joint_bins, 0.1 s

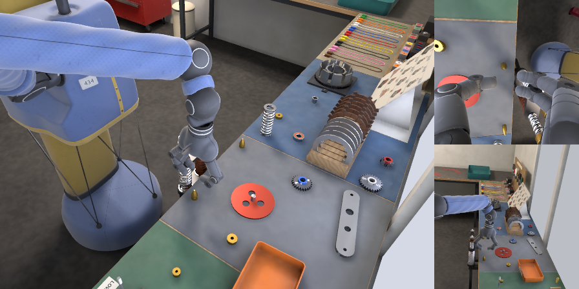R joints 134 29 -126 104 -71 38 -18, 725 -175 96, -10 0 -100, -99 7 10, 34, tips 0 -29 159, 15 28 160, -15 28 160. Torso joints 459. Base. Camera 1088 -664 782, -38 63 -68, 84 54 3

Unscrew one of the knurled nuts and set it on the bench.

130 128 133 128 124 131 150 57 128 128 128 128 128 128 128 128 128 127 128 128 128
